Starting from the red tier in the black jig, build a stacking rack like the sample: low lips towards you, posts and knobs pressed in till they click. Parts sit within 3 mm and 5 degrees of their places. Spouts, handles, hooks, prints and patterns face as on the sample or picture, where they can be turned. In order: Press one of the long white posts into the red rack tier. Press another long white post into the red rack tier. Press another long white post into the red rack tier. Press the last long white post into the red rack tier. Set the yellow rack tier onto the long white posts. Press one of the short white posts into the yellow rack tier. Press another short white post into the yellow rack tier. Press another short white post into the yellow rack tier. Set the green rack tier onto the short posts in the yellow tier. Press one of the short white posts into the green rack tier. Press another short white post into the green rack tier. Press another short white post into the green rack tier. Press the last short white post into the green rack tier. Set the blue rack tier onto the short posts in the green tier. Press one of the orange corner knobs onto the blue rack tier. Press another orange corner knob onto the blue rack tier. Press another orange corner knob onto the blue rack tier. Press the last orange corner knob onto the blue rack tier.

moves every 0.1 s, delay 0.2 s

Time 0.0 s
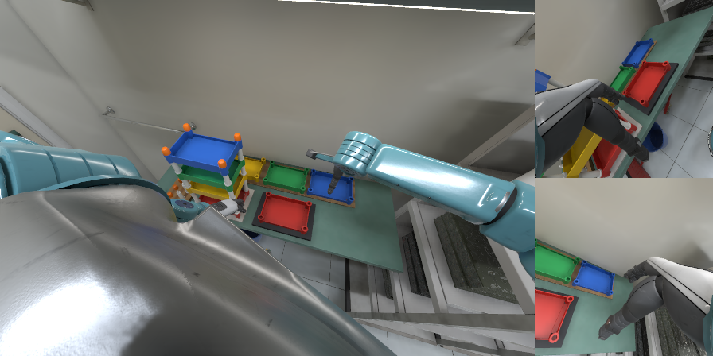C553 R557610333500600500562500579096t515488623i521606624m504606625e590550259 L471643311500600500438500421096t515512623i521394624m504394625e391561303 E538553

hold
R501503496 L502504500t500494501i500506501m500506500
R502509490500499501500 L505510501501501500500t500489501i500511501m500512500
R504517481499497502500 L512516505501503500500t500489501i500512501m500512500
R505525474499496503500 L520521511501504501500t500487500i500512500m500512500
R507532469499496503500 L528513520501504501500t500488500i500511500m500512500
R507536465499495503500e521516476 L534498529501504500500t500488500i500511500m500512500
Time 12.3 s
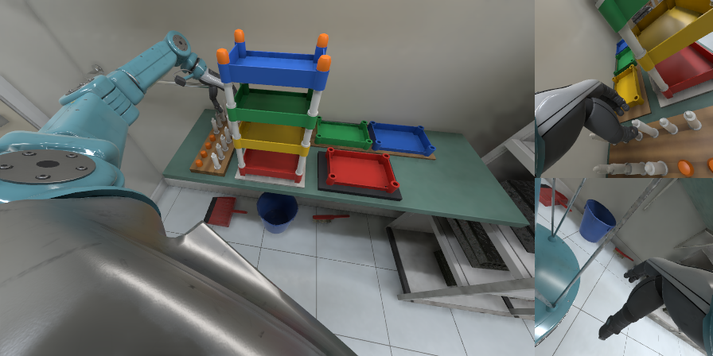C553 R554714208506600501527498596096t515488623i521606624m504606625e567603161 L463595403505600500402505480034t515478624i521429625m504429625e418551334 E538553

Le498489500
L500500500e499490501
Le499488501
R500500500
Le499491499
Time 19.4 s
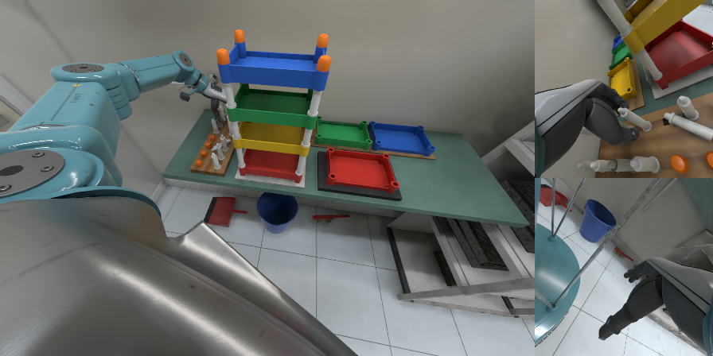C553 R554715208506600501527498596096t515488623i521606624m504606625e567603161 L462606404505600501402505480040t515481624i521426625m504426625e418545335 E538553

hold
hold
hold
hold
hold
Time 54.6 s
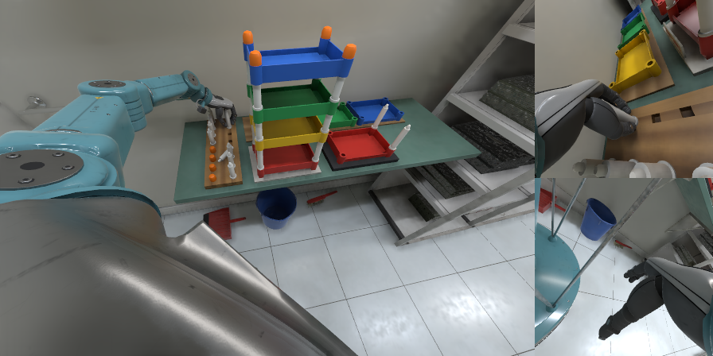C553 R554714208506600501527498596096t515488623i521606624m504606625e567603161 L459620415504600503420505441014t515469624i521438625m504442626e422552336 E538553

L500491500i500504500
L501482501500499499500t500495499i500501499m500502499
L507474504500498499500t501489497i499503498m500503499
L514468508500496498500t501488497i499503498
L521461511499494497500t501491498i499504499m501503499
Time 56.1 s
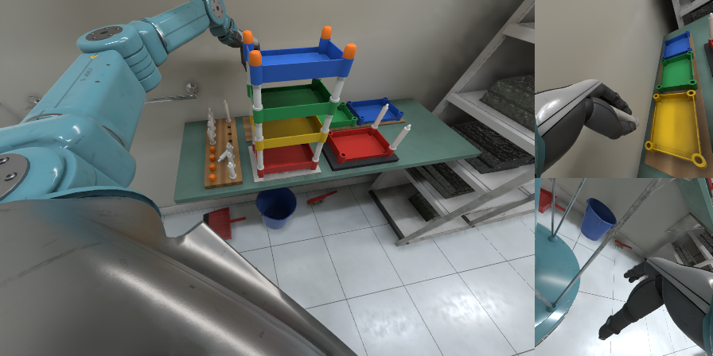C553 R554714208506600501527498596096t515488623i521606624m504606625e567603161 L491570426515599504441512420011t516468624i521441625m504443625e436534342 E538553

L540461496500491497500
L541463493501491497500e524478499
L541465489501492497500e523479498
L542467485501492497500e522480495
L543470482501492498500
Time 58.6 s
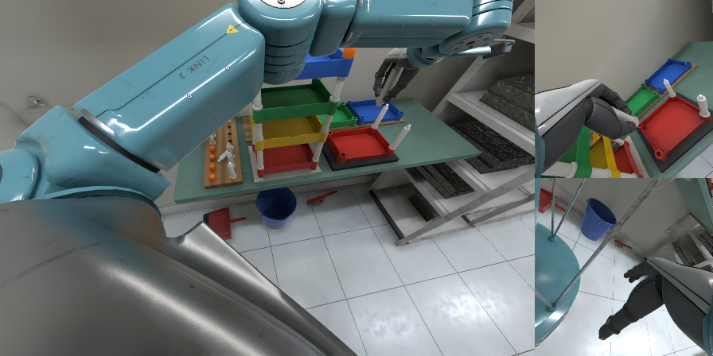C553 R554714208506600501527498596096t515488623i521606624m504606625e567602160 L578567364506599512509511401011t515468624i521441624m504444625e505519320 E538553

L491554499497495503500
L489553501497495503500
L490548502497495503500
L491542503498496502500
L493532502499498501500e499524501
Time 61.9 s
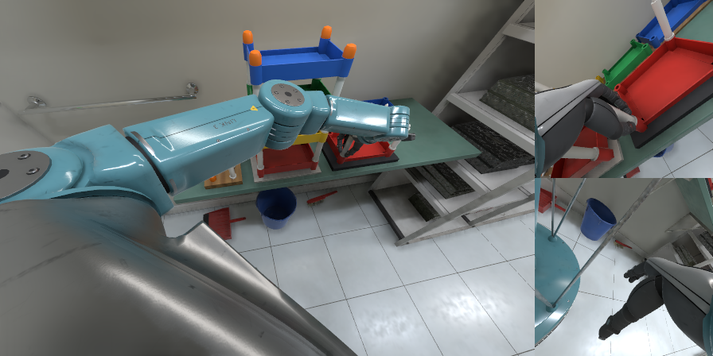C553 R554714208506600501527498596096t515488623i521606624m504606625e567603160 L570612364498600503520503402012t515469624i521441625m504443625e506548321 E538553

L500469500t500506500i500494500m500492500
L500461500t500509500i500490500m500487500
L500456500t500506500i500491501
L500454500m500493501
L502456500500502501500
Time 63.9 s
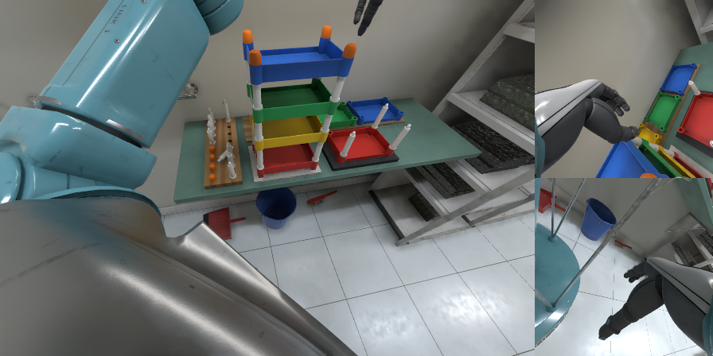C553 R553714208506600501527498596096t515488623i521606624m504606625e567602160 L551525378497598517473516405034t515478624i521429626m504428625e477506333 E538553

L449492525500507501500e455504508
L449498525500507501500e456506506
L449504525499506501500e458510504
L450509525499506501500
L451515525499506501500
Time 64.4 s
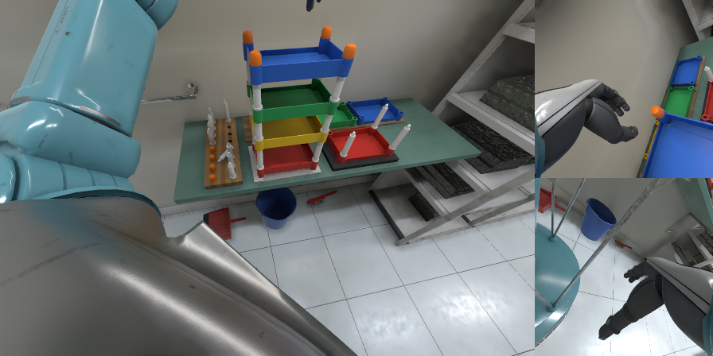C553 R554714208506600501527498596096t515488623i521606624m504606625e567603161 L522520392498598518458516411034t515478624i521429626m504428625e449509338 E538553

L452521524499506501500
L455526523499505501500
L458531522499505502500
L460535521499505502500
L462538521498505502500
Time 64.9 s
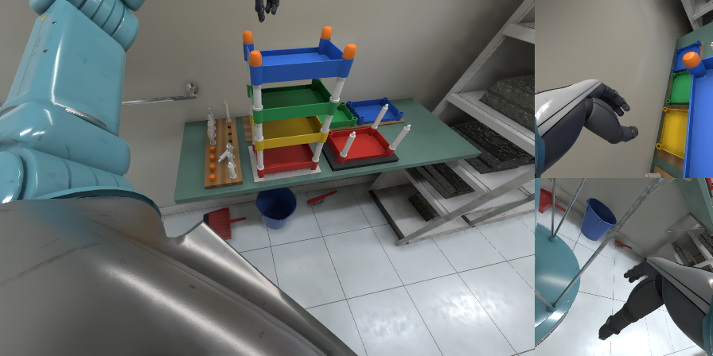C553 R554715208506600501527498596096t515488623i521606624m504606625e567603161 L499528403499599517449514415034t515478624i521429626m504428625e434518339 E538553

L464540520498504501500e480515494
L467542519499504501500
L468544517499504502500
L470546516499503502500
L472547516499503501500
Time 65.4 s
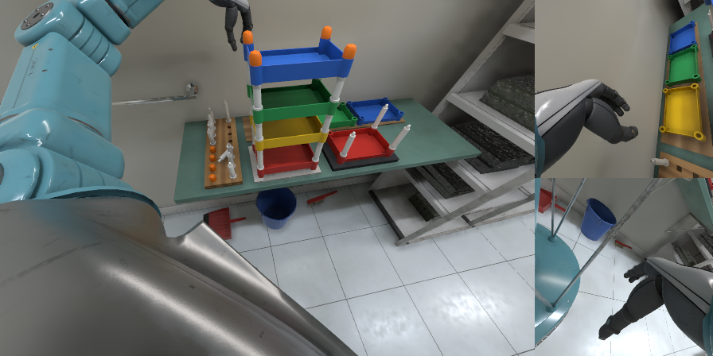C553 R554714208506600501527498596096t515488623i521606624m504606625e567603161 L479549414497599515442510419034t515478624i521429626m504428625e422527336 E538553

L473548516498503501500
L474549515498503502500
L477550513499503502500
L481546511500503501500
L485540509500502501500
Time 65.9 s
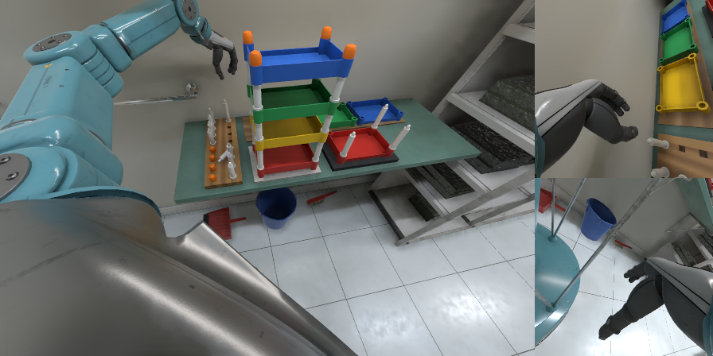C553 R554714208506600501527498596096t515488623i521606624m504606625e567603161 L463574423495599512437506423034t515478624i521429626m504428625e419535335 E538553

L490531506e506507504
L495522503
L499511501500500500500
hold
hold
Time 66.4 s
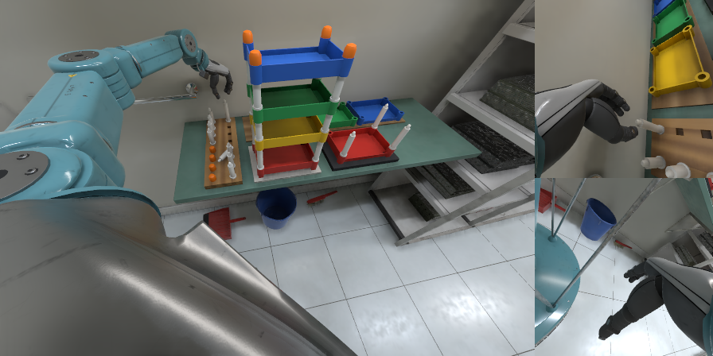C553 R554714208506600501527498596096t515488623i521606624m504606625e567602160 L456593427494599512434505425034t515478624i521429626m504428625e421541336 E538553

hold
hold
L501519500499500500500t500497500i500503500m501503500
L501539500t500495500i500505500m501505500
L501549501i500506500m500505500
L500546501t500496500i500506500m500505500
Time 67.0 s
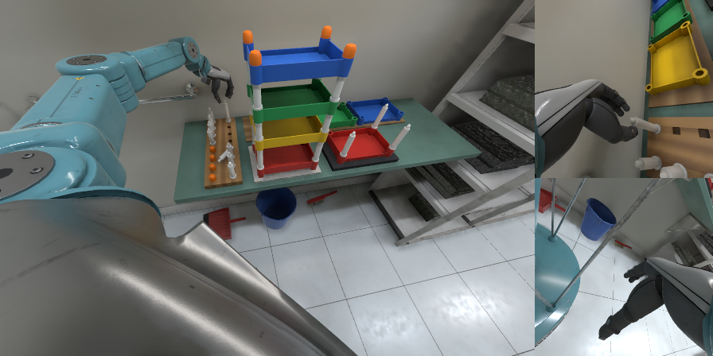C553 R553714208506600501527498596096t515488623i521606624m504606625e567602160 L456602427494599510434504425029t515475624i521431626m504431626e423544337 E538553

L500536500t500497500i500506500m500505500
L500524499t500497500i500506500m500506500
L500513500t500496500i500506500m500506500
L499506500i500505500m500506500
L500503500t500496500
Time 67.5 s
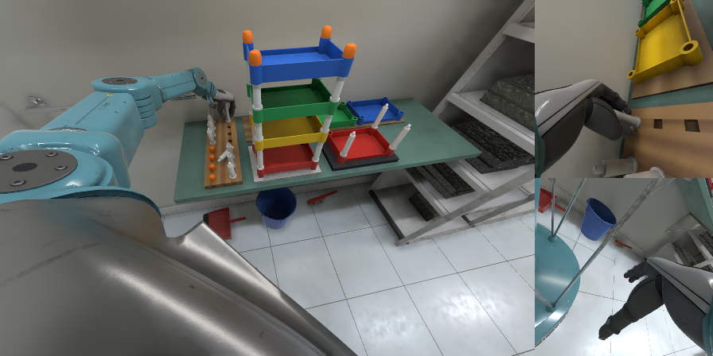C553 R554714208506600501527498596096t515488623i521606624m504606625e567602160 L456619427494599511434504425016t515470624i521440626m504439626e428553338 E538553

L500501500t500498499i499503499m500501499
Lt501493498i499506498m500501499
L500499500t501489496i499508496m500502498
L500492500t501490497i500507497
L500482500500501500500t501489497i500508497m500503499
L500474496500504500500
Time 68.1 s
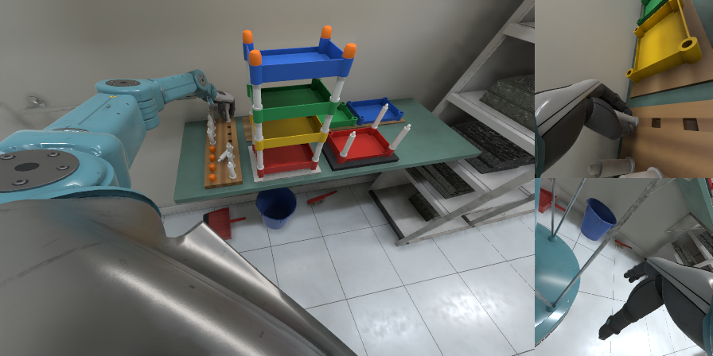C553 R554714208506600501527498596096t515488623i521606624m504606625e567602160 L457619427494599510434504425011t515468624i521443625m504442625e428552338 E538553

L500471492499508500500t501491498
L501474487498513500500
L502478483498517500500t502491498
L502483481497519500500e492491497
L502486482497519500500t502489497m500503499
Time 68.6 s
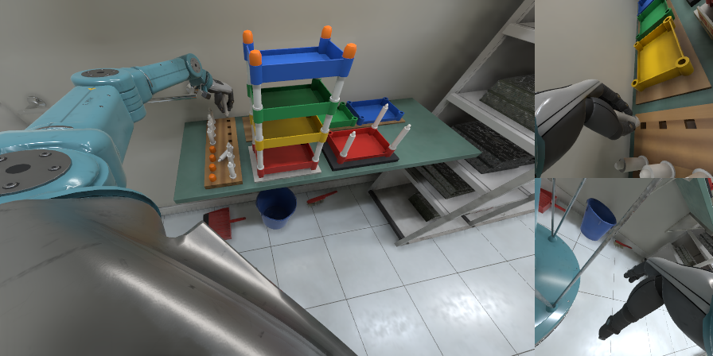C553 R554714208506600501527498596096t515488623i521606624m504606625e567602160 L457606423495599510424503435010t514468624i522443625m504443625e421547336 E538553

L502489482498519500500t502487496i499509497
L502490482498519500500t502489497
L502491482498519501500t502491498i499507498m500502499
L503492482498519501500t502490497i499508497m500503499
L504493482498519501500t502491498i499507498m500502499
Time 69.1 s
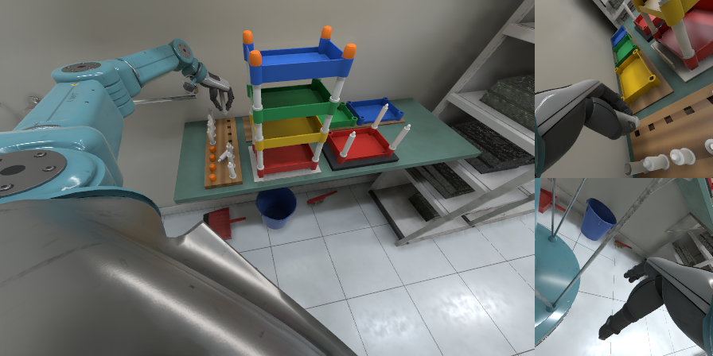C553 R554714208506600501527498596096t515488623i521606624m504606625e567603161 L458599413498600508406500466010t515468624i522443625m504443625e419544335 E538553

L504494482498518501500
L504495482498518501500
L504495482499519501500
L505496482499519501500
L506497481499519501500
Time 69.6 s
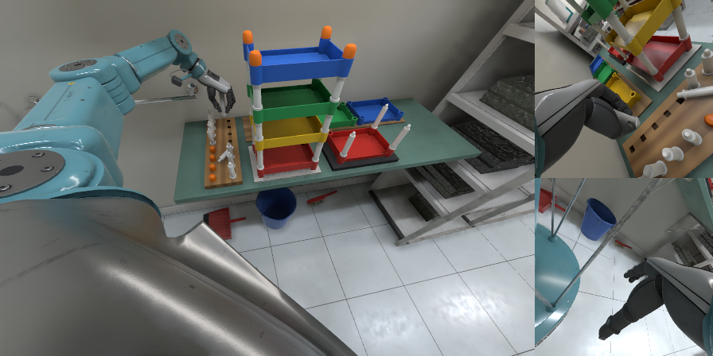C553 R554714208506600501527498596096t515488623i521606624m504606625e567603161 L460596403498600506400498500010t515468624i522443626m504443625e420544336 E538553

L507497481499519500500
L506497481499518500500
L507497480499518500500e500496501
L507498479499519501500
L508497478500519500500
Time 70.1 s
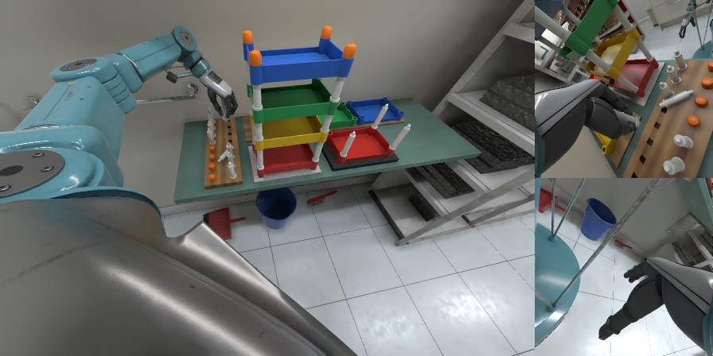C553 R554714208506600501527498596096t515488623i521606624m504606625e567603160 L463594393499600506406497534010t515468624i522443626m504443625e420543336 E538553

L509498477500519499500
L509497475500518499500
L510496472499518499500
L512495468499519499500
L513494464499519498500
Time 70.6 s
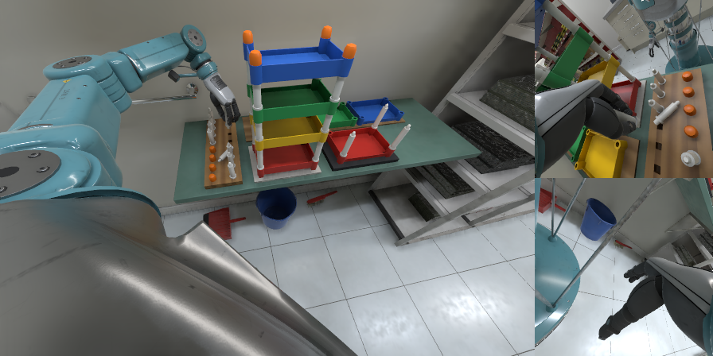C553 R554714208506600501527498596096t515488623i521606624m504606625e567602160 L468593380502600506423497564010t515468624i522443626m504443625e417542335 E538553

L514491459499518496500t501490497i499509497
L514489455499517496500t501489496i499510496
L513489456499515496500t501487496m501503499
L512490461498511496500i499511496
L509492470498508497500t502486496i499510496
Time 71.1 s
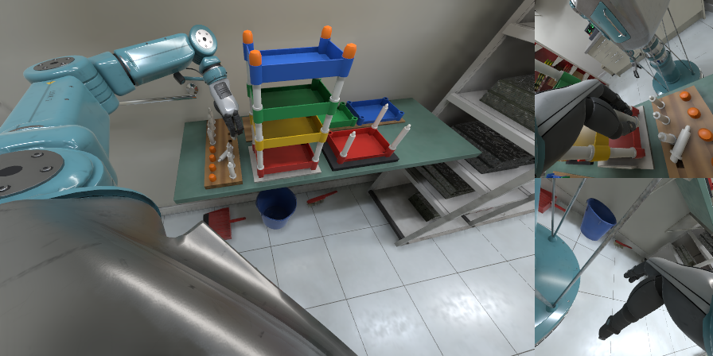C553 R554714208506600501527498596096t515488623i521606624m504606625e567602160 L475589361508600504446501584010t515468624i521443626m504443625e413542332 E538553

L506495479499505498500
L504497489t502489497i499509497
Lt502491497i499507497m500502499
hold
hold
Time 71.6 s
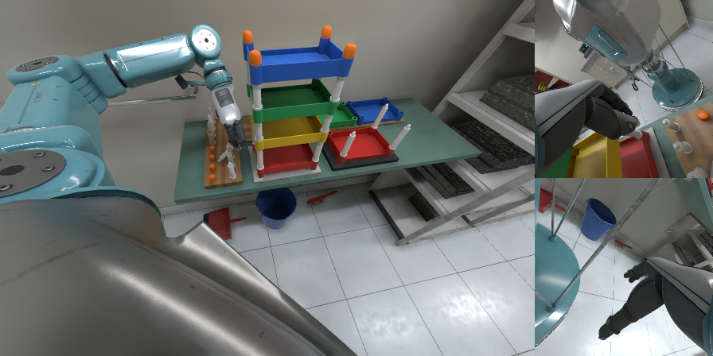C553 R554714208506600501527498596096t515488623i521606624m504606625e567602160 L479585347512599502458504591010t514468624i521443625m505443625e410541330 E538553

hold
hold
R500498500 L500498500
R500493500e497493498 L500493500e500494499
R501488501e495488497 L499488500e500490499
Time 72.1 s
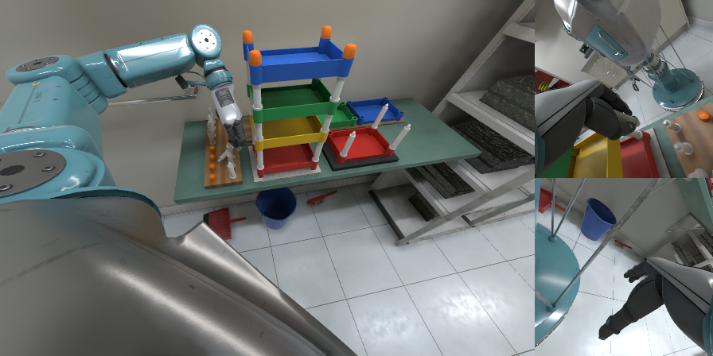C553 R554714208506600501527498596096t515488623i521606624m504606625e567602160 L479585347512599501458504591011t515468624i521443625m505443625e410541330 E538553

R500484501e494484497 L499484499e501487498
R500481500e495481496 L500480499e501486498
R500476500e496478494 L501476500e502484499
R500472500e498476491 L500473500e502483499
R500475500e498477493 L500475500e502483499
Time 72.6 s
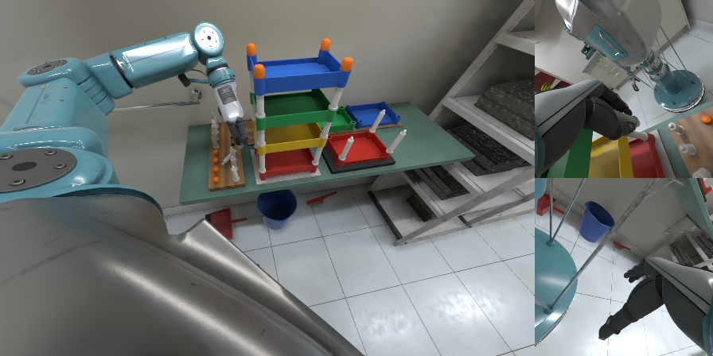C553 R556714211506600501527498596096t515488623i521606624m504606625e567604161 L481584349513599501458504591011t515468624i521443625m505443625e412544331 E538553

R500479500e497480497 L500479500e501484498
R500480500e496480498 L500480500e501484498
R500479500e496479498 L500479500e501483498
R500479500e496479498 L500479500e502482499
R500478500e497479497 L500478500e501482499
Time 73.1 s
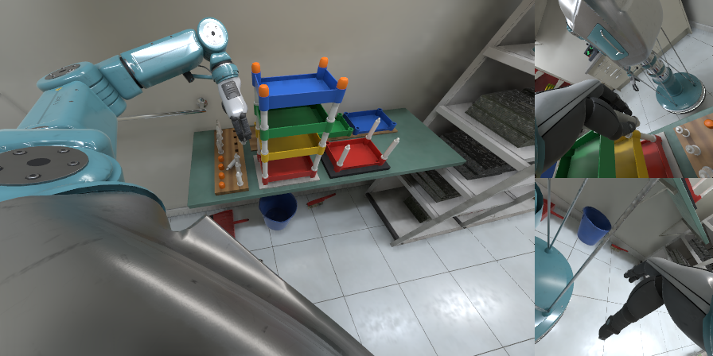C553 R558713214506600501527498596096t515488623i521606624m504606625e568603160 L483583352512599501458504591011t515468624i521443625m505443625e415546333 E538553

R500479500e497480498 L500479500e501483499
R500479500e497479498 L500479500e502483499
R499480499e497480499 L500480500e502482499
R499479499e497479498 L500479500e502482499
R500478500e497479497 L500478500e502482499
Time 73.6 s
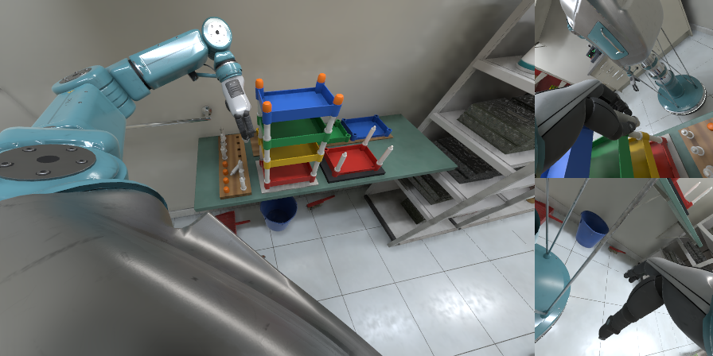C553 R560713216506600501527498596096t515488623i521606624m504606625e568602161 L485584354512599501458504591011t515468624i521443625m505443625e418548335 E538553

R500479501e498479498 L500479500e502483499
R500479500e498480499 L500480500e502483499
R500479500e497479499 L500480501e502483499
R500479500e497479499 L500479500e502482499
R500479500e497479498 L501479500t503490498e502482499
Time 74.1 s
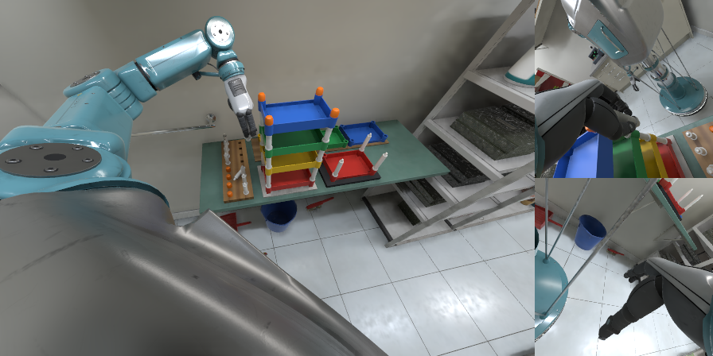C553 R561713218506600501527498596096t515488623i521606624m504606625e568602162 L486584356512599501458504591011t515468624i521443625m505443625e420550336 E538553

R499480500e497480499 L501480500e502483499
R499479500e497479498 L500479500e502484499
R500479500e498479498 L500479500e502484499
R500479500e498479498 L500480500e503484499
R500481500e497480500 L500481500e503485499
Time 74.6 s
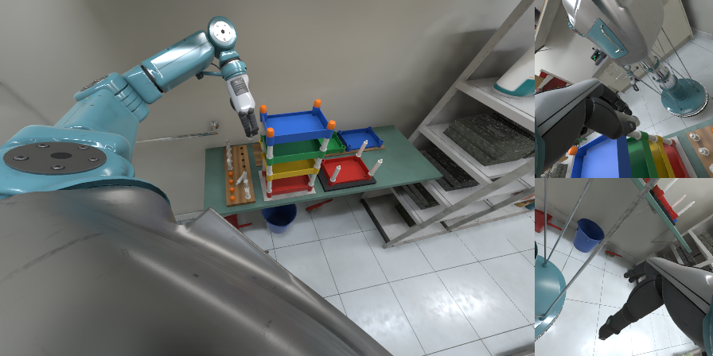C553 R562713219506600501527498596096t515488623i521606624m504606625e567603162 L487584357513599501458504591011t516468624i521442625m505443625e422552337 E538553

R500483500e496481502 L500483500e502486499
R500488499e496485504 L500488500e502489499
R500493499e497491503 L500493500e503495499
R500497500e498497500 Le502501500
hold
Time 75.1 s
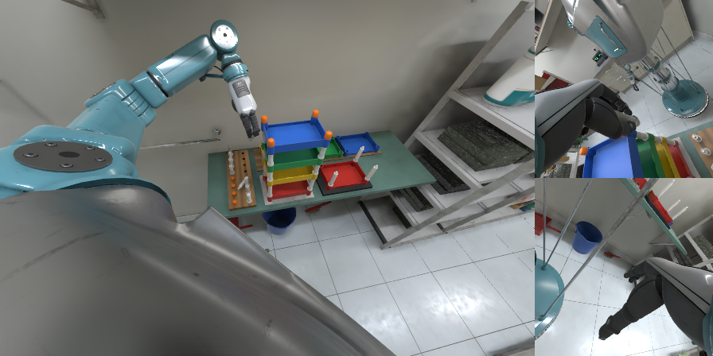C553 R562715219506600501527498596096t515488623i521606624m504606625e566604164 L488586358512599501458504591010t516468624i521442625m505443625e424556337 E538553

hold
hold
hold
B501500499
B506503494
B516509486
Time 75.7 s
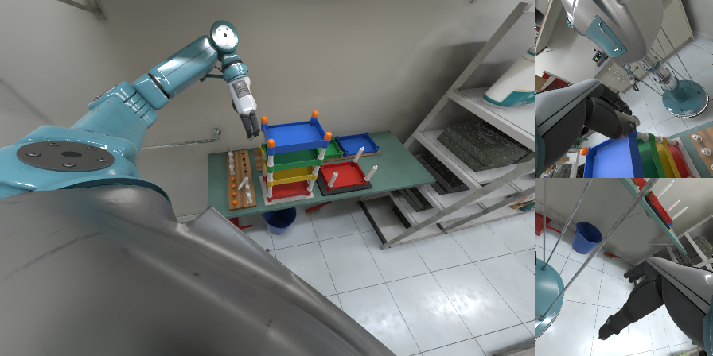C553 R562715219506600501527498596096t515488623i521606624m504606625e566604164 L488586358512599501458504591010t516468624i521442625m505443625e424556337 E538553

Lt501491497m500501500 B526516476
B536522467
B544526460
B549529455
B553530451
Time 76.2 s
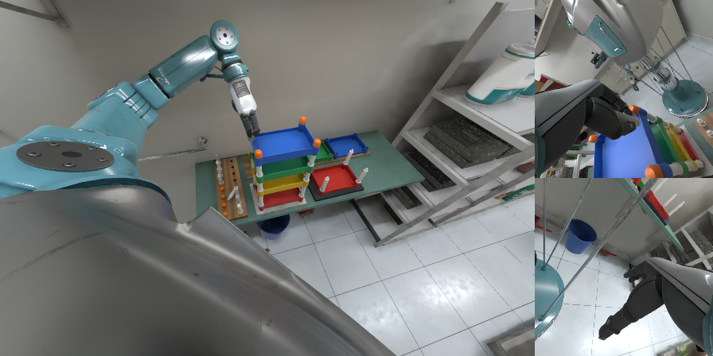C553 R563715219506600501527498596096t515488623i521606624m504606625e566604164 L488586358512599502458504591011t515468624i521442625m504442626e425556337 E538553

B555531450
B554530451
B551529453
B546527457
R500500499 B539523463
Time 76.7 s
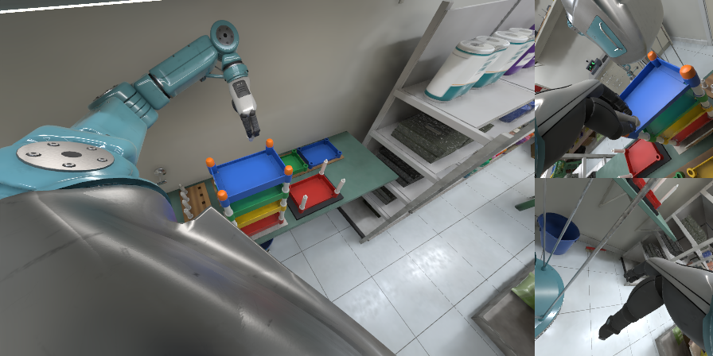C553 R562715219506600501527498596096t515488623i521606624m504606625e566604163 L488586358512599501458504591011t515468624i521442625m504442626e424556337 E538553

B531518471
B521512480
B511507490
hold
hold
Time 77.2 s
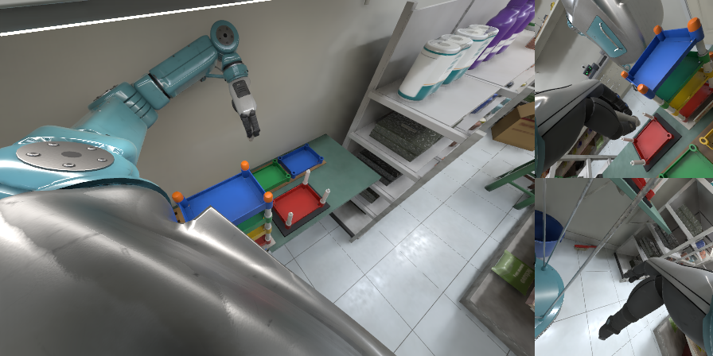C553 R562715219506600500527498596096t515488623i521606624m504606625e566604163 L488586358512599501458504591011t515468624i521442625m504442626e424556336 E538553

hold
hold
hold
hold
hold
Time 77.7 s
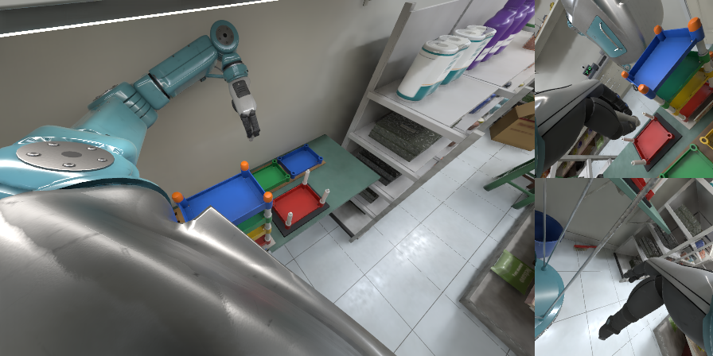C553 R562715219506600501527498596096t515488623i521606624m504606625e566604164 L488586358512599501458504591011t515468624i521442625m504442626e424556337 E538553

hold
hold
hold
Le498493501
Le494485501
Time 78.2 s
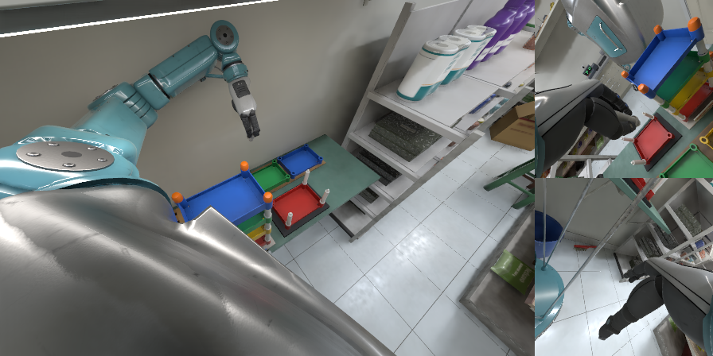C553 R562715219506600501527498596096t515488623i521606624m504606625e566604164 L488586358512599501458504591011t515468624i521442625m504442626e424556337 E538553

Le493481501
Le495484501
Le495485500
Le496486500
Le497486500
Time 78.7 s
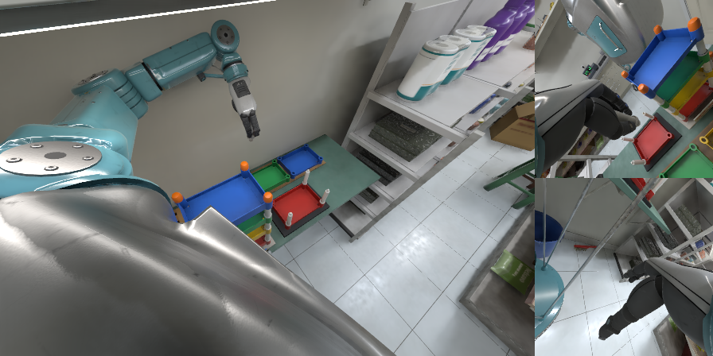C553 R562715219506600501527498596096t515488623i521606624m504606625e566604164 L488586358512599501458504591011t515468624i521442625m504442626e422548338 E538553

Le497485500
Le498488500
Le500490501
hold
hold
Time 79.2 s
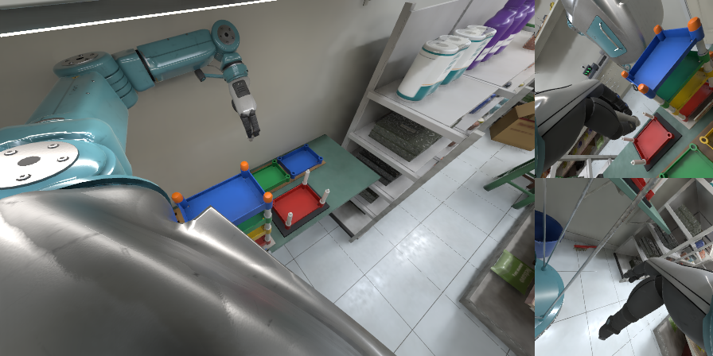C553 R562715219506600501527498596096t515488623i521606624m504606625e566604164 L488586358512599501458504591011t515468624i521442625m504442626e421542338 E538553

hold
L505506501500498500500
L511514501501496500500
L516525502501493499500
L519533503501492499500
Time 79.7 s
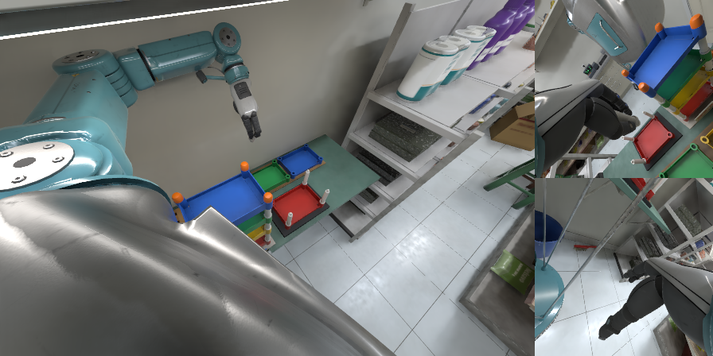C553 R562715219506600501527498596096t515488623i521606624m504606625e566604164 L489588358512599502456504590011t515468624i521442625m504442626e421541338 E538553

L520540503501490499500t500490498i500508498m500502499
L522545503502489499500t501489497m500503499e511512504
L521548503502489499500t501487496i499510497m500503498
L519548503502490499500
L516550502502490499500t502485495i499511496m500505498
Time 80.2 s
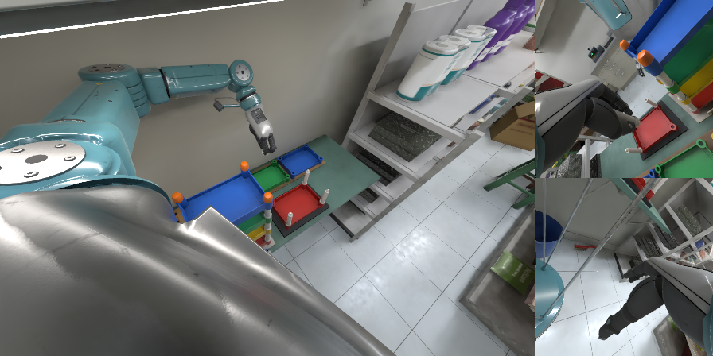C553 R562715219506600501527498596096t515488623i521606624m504606625e566604164 L500608360513599506442503581010t515468624i522443626m504442626e425547340 E538553

L511551501502490499500t502486496
L503552500502491499500
L497551497501492499500e504519496
L492546488499492500500e498515494
L491541480498491500500e494514493
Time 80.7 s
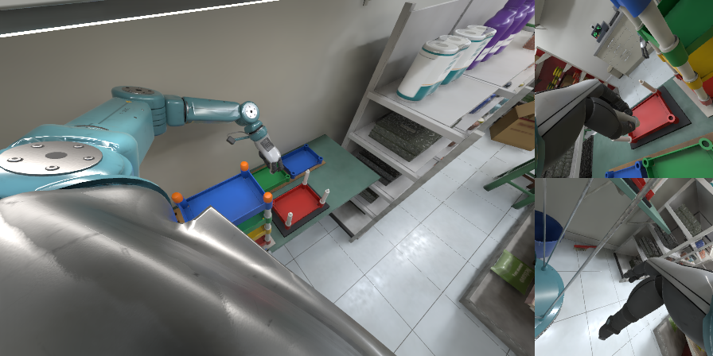C553 R562715219506600501527498596096t515488623i521606624m504606625e566604164 L505638360513599511428502569010t514467624i522443626m504443625e432559339 E538553

L499541478497492500500
L508543481497494501500t502490497i499508497m500503499
L509542488498497501500
L505539495499499500500t502489497
L502530499
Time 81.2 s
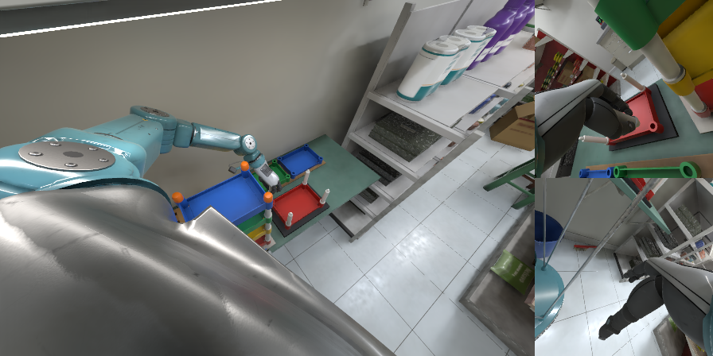C553 R562715219506600501527498596096t515488623i521606624m504606625e566604164 L505658351510599507420504560010t515468624i522443626m504443625e433568336 E538553

L500521499t502488497i499509497
L500511500t502489497i499508497
hold
hold
hold
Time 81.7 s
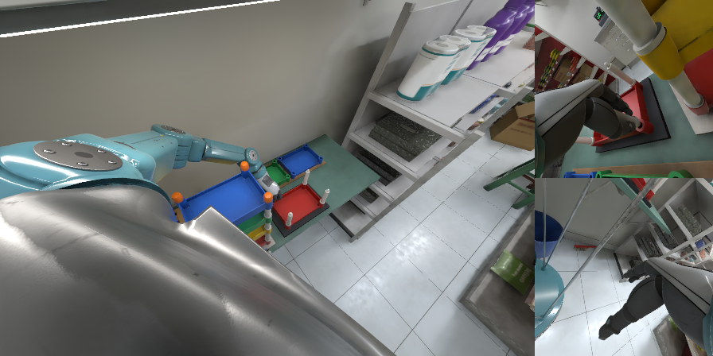C553 R562715219506600501527498596096t515488623i521606624m504606625e566604164 L506671351511599507420504559010t515468624i522443626m504443626e440578333 E538553

L501501500
L502503501
L501506501499500500500
L500508501
L500509500
L500510499
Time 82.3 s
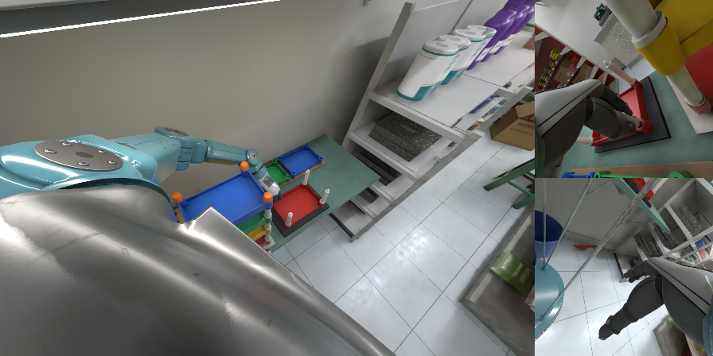C553 R562715219506600501527498596096t515488623i521606624m504606625e566604164 L506673351511599506420505559010t515468624i522443626m504443626e442580332 E538553

L500511499
L500511499
L499513498m500502499
L499514497t503487496i499509497
L499514497t502485496i499510497m500504498
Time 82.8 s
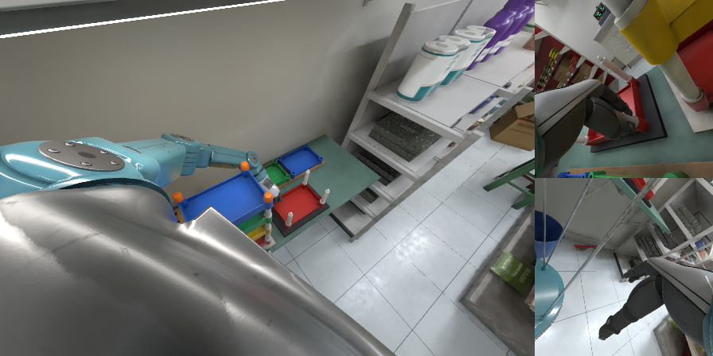C553 R562715220506600501527498596096t515488623i521606624m504606625e566604164 L507677351511599506420505559010t515469624i522444625m504444625e445583331 E538553

L498514496
hold
Lm501503499
L498514496
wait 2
L498509499t501492498i499504498m500502499
L499503501t500499500i500499500m499500500
